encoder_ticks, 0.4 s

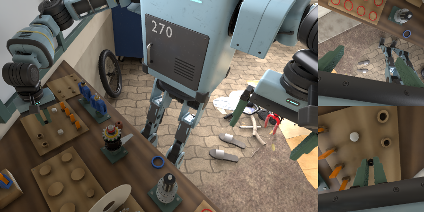R joints 74 38 -86 79 74 -77 -40, 503 -254 871, 1 0 -100, 99 -14 1, 12. L joints -10 107 27 126 109 -88 42, 307 380 1149, 0 0 -100, 0 -100 0, 110. Torso joints 520. Base. Camera 626 336 1427, -60 -40 -69, -62 78 8
2895,2482,1066,2949,2895,1177,1595,12,1932,3268,2355,3482,3286,1051,2529,110,520,0,0,2048

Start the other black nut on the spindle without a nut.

2953,2541,1022,3145,2912,1144,1239,0,1934,3267,2355,3483,3285,1050,2530,110,520,0,0,2048
